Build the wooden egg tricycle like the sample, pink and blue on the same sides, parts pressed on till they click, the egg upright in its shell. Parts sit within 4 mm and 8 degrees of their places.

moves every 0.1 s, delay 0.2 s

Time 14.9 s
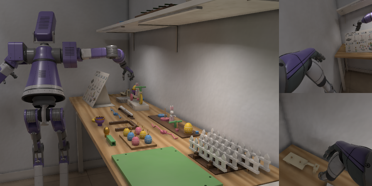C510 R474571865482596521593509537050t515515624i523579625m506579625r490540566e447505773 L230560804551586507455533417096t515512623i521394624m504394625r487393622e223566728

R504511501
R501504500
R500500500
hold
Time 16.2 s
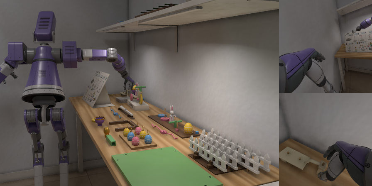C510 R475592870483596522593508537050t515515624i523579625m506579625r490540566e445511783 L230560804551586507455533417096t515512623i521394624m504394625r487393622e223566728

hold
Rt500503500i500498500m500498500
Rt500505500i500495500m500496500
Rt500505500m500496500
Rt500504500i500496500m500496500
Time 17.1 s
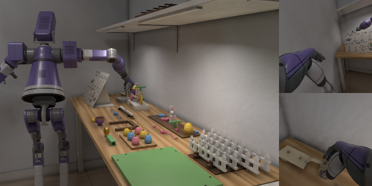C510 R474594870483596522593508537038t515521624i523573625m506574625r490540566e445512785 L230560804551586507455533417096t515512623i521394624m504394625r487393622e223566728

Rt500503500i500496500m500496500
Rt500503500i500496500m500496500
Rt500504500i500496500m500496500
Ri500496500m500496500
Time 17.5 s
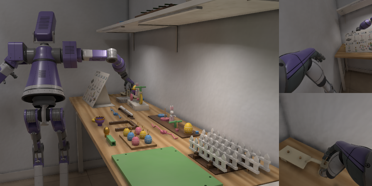C510 R474594870483596522593508537029t515524624i523568625m506568625r490540566e445512785 L230560804551586507455533417096t515512623i521394624m504394625r487393622e223566728

Rt499499500i500501500m500496500
Rt500507498i500497499m500498499
Rt502521494i499490497m500493497r500500497
Rt503534488i498484495m500487494
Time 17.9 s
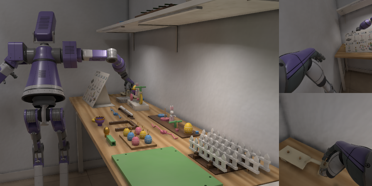C510 R474594870483596522593508537026t515525624i523566625m506564625r490540566e445512785 L230560804551586507455533417096t515512623i521394624m504394625r487393622e223566728

Rt504535486i498483494m499484493r500500497
Ri497481493m499483492r500500497
hold
Rr500500497
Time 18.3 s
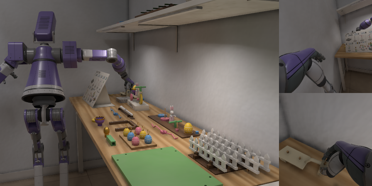C510 R474594870483596522593508537021t516529624i524565625m506565625r490540563e445512785 L230560804551586507455533417096t515512623i521394624m504394625r487393622e223566728

Rr500501497
R500499500
R499490499r500501497
R497480499
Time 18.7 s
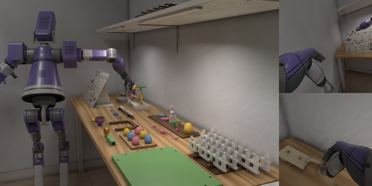C510 R474594870483596522593508537021t516529624i523565625m506565625r490541559e445512785 L230560804551586507455533417096t515512623i521394624m504394625r487393622e223566728

R495468497
R493461496r500501499
R490455493500500499500e504492477
R486454491501500498500e503494477
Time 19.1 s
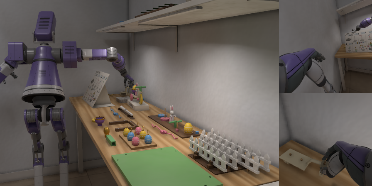C510 R473584870483596522593508537021t516529624i523565625m506564624r490542556e446509782 L230560804551586507455533417096t515512623i521394624m504394625r487393622e223566728

R484453489501500498500e502493477
R483454487501500497500e501492478
R482454486501500497500e500491479
R481454486501501497500e500493480
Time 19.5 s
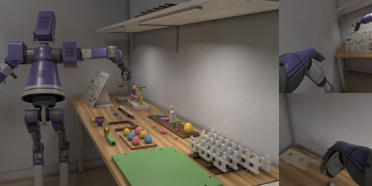C510 R467563865487596523593504537021t516529624i523565625m506564624r490543556e447505770 L230560804551586507455533417096t515512623i521394624m504394625r487393622e223566728

R482456483501501496500e499493482
R483454481502501495500e498492481
R484458477502501493500e498495478
R485459475503502491500e497494479
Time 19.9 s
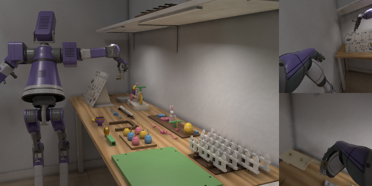C510 R460547859492597525593498535021t516529624i523565625m506564624r490543556e447503764 L230560804551586507455533417096t515512623i521394624m504394625r487393622e223566728

R487463473504503490500e496492478
R489469473504503489500t502534485m499484493e496495476
R491475476504502491500
R494483482502501493500
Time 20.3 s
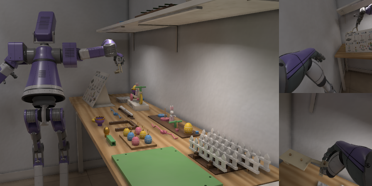C510 R455531849506596529593484532021t516529624i523565625m506564624r490543556e446500755 L230560804551586507455533417096t515512623i521394624m504394625r487393622e223567728

R497491490501501496500
hold
hold
hold
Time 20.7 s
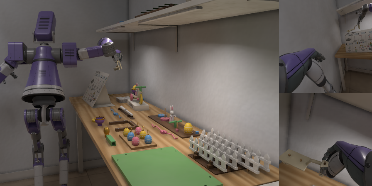C510 R453524843515594532592475530021t515529624i523565625m506565625r490543556e444499748 L230560804551586507455533417096t515512623i521394624m504394625r487393622e223566728

B497500497
B488502490
B474504478
B460507467
B449509457
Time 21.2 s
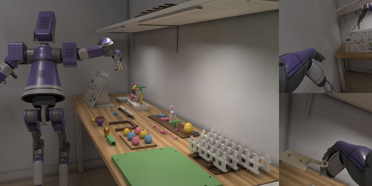C510 R454525841515594531593475529021t515529624i523565625m506565625r490543556e444499745 L231561804551586506455533417096t515512623i521394624m504394625r487393622e223566727

B441511451
B437512447
B435513446
B438513447
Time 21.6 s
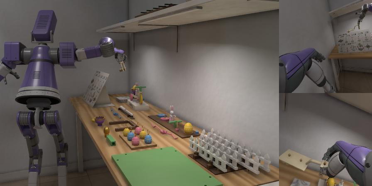C510 R465525805519594529595475518021t515529624i523565625m506565625r490543556e444499712 L239560794551586500445533423096t515512623i521394624m504394625r487393622e223566720

B443511452
B451509458
B462507467
B475505478
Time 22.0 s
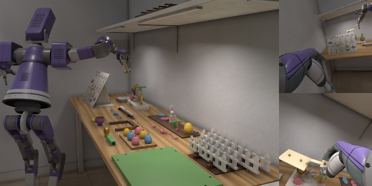C510 R472524757523594527597475504021t515529624i523565625m506565625r490543556e438499669 L247560779550586493435533432096t515512623i521394624m504394625r487393622e220566709

B488502490
B497498497
B499495496
B497491492
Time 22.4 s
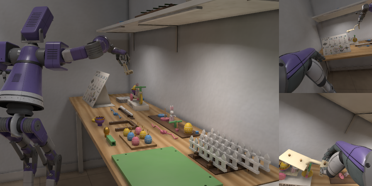C510 R473524734525594525597475497021t515529624i523565625m506565625r490543556e433499649 L250560773550586490430533437096t515512623i521394624m504394625r487393622e218566704

B493488488
B491484485
B489481481
B487477478
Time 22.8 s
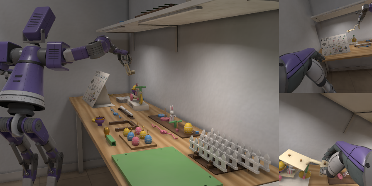C510 R477525731525594524597475495021t515529624i523565625m506565625r490543556e436499645 L255560773550586488429533438096t515512623i521394624m504394625r487393622e222566705

B486475475
B484472472
B483470470
B482467468
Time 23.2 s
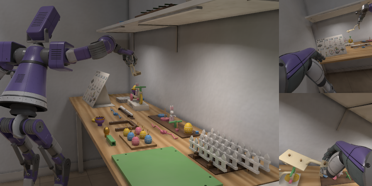C510 R488525715527594523596475489021t515529624i523565625m506565625r490543556e441499632 L269560771549586485425533442096t515512623i521394624m504394625r487393622e232566704

B480464465
B479463463
B478462462
B478461462
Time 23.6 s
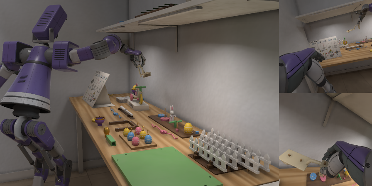C510 R502525690529594520595475481021t515529624i523565625m506565625r490543556e448499612 L289560766547586481420533449096t515512623i521394624m504394625r487393622e246566703

Rt504533486m499483493 B478460460
B478460460
B477460459
B477460460
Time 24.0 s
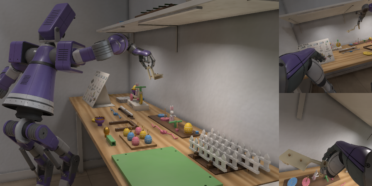C510 R516525658531594517592475470021t515529624i523565625m506565625r490543556e454499587 L313560757545586476415533459096t515512623i521394624m504394625r487393622e263566700

B477460461
B479461462
B479462462
B480465465
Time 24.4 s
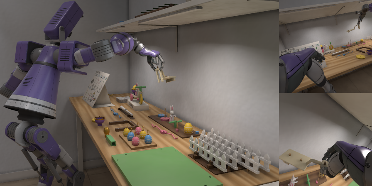C510 R527525624532594513588475460021t515529624i522565625m505564625r490543556e457499560 L336560745542586471411533468096t515512623i521394624m504394625r487393622e280566694

R499499501 B481466466
B483468469
B484470471
B485473474
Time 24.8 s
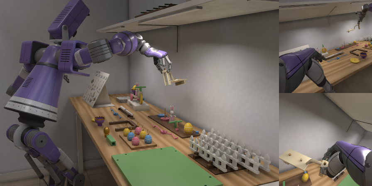C510 R533525592533594510584475451021t515529624i522565625m505564625r490543556e457499536 L356560733539586467408533478096t515512623i521394624m504394625r487393622e295566688

B487476476
B488479479
B490483483
B493486487
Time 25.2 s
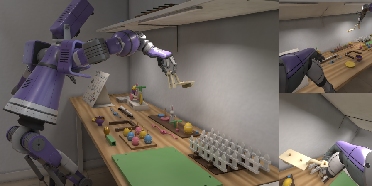C510 R536525568534594507579475445021t515529624i522565625m505564625r490543556e455499518 L370560722536586464407533485096t515512623i521394624m504394625r487393622e306566681

B495490490
B497493493
hold
hold
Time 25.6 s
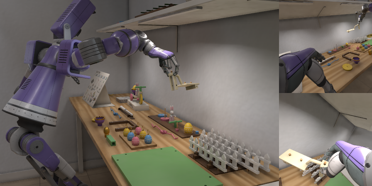C510 R537525554534594506577475441021t515529624i522565625m505564625r490543556e454499507 L378560715534586462406533489096t515512623i521394624m504394625r487393622e312566678

hold
hold
hold
hold
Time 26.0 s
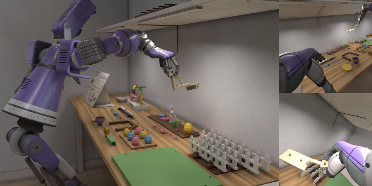C510 R537525553534594506577475441021t515529624i522565625m505564625r490543556e454499507 L378560715534586462406533489096t515512623i521394624m504394625r487393622e312566677

R501501508499496501500 Lt500495501i500505501m500505500r500505500
R501503517498492502500 Lt500490501i500510501m500511500r500511500
R502506527497488503500 Lt500489501i500512501m500512500r500512500
R503507533496485503500 Lt500487500i500512500m500512500r500512500
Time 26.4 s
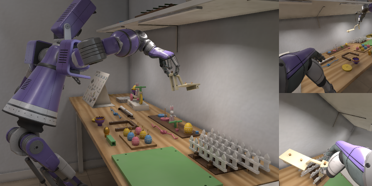C510 R537525554534594506578475442021t515529624i522565625m505564625r490543556e454499507 L378560715534586462406533489096t515511623i521396625m504395625r487394622e312566677

R504507537495483504500 Lt500488500i500511500m500512500r500512500
R503508539494482504500 L501500500t500488500i500511500m500512500r500512500
R503508541495481504500 L508500500497499502500t500487500i500511500m500512500r500512500
R502508540495481504500 L517500501494497505500t500489500i500511500m500512500r500512500
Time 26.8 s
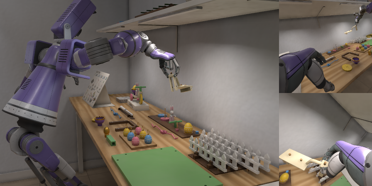C510 R538528569527596506590477464021t515529624i522565625m505564625r490543556e464499512 L378560715534586462406533489065t515493624i521414626m504413625r488413622e312566677

R501508540495481504500 L527500501491495508500t500490500i500512500m500512500r500512500
R499508541495481503500 L535500501488494510500t500491500i500506500m500507500r500505500
R497508541496481503500 L540500501487493512500t500496500i500506500m500505500r500505500
R496508541495480503500 L542501501486493512500t500497500m500503500r500504500
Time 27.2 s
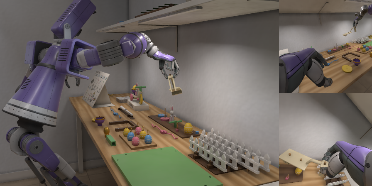C510 R538531583520598505597480487021t515529624i522565625m505564625r490543556e472501516 L384560715530585457405526484039t515481624i521426626m504427625r488426622e313565681

R495507539495481502500 L541501502486493512500t500497499i500503499r500503500
R493507539496481501500t502533486i499481493 L541501502486492511500t501483495i500510497m500505498
R491507539497481501500 L541500502486492512500t500498500i500502500m500501500e530493527
R490507540497480502500 L542500501486492512500t501491498i500506499m500503499
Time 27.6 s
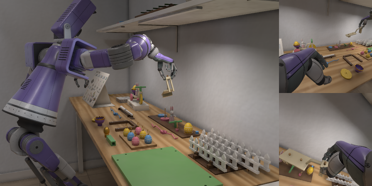C510 R537534600515599502598484516021t515529624i522565625m505564625r490543556e481505524 L401560714520580443404505473028t515475624i521432625m504432625r488432622e318558694

R489507540496480501500 L542500501486492512500t499507502i500495501m500498501
R487507539496480501500 L542501500486493511500i500496501
R486506538497481500500 L541501501487493511500
R484505538498481500500 L541502500486493512500
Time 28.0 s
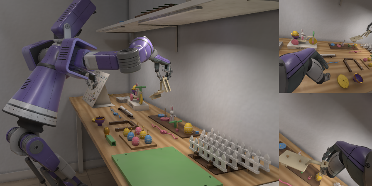C510 R533537616513599501589488543021t513529624i524564625m505565625r490543556e489509533 L417560714514570430409481464016t516467623i521438624m504435625r488432622e332556705

R483505537498481500500t505533486e513506524 L540502501486492512500
R481505538498480500500 L541502500486492512500
R481504537499480499500 L540501501487493512500
R479504536499480499500 L540501500487493512500
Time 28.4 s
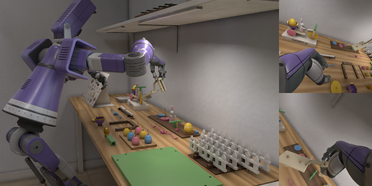C510 R526540632513599500574491566021t513529624i524564625m505565625r490543556e496514543 L434561714510556418418459461025t515473624i521433626m504433625r488432622e350555710

R478504535499480499500 L540501500487493511500
R476503535499480499500 L540502500487493511500
R475502534500480499500 L539502500487493512500
R474501534501480499500t506533486 L540502499486492512500
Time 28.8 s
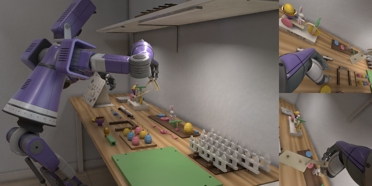C510 R517542649515599501549492586021t514529624i525564625m505565625r490543556e501517556 L453560714511539408432436465025t515473624i521433626m504433625r488432622e373550711

R473501533501480498500e505503526 L538503495487493511500
R471501532501481498500e505502525 L534504490489494510500
R470500532502481498500 L523504484493496506500
R469501531502480498500 L513504481497497503500
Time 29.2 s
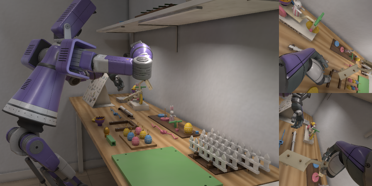C510 R508542661516599505526491596021t515529624i525564625m505565625r490543556e503519565 L467561713514524404445421472025t515473624i521433626m504433625r488432622e386545710

R471499530502481497500 L504502487
R473499527502483498500
R480500521501487499500 L500500500
R486500514501491499500
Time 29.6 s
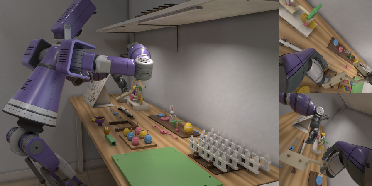C510 R494542676517598512495488599021t515529624i525564625m505565625r490543556e504522579 L474562706517519403451416475025t515473624i521433626m504433625r488432622e391546707

R492500507501495500500
hold
hold
hold
